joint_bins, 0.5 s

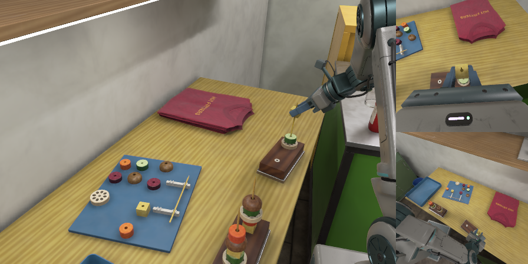R joints 71 34 -25 102 75 58 61, 214 -570 179, 66 -26 -70, -37 -93 -1, 28. Torso joints 499. Base. Camera 312 374 657, 20 -82 -53, -97 -23 0

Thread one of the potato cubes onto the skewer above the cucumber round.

137 155 140 134 156 119 90 43 128 128 128 128
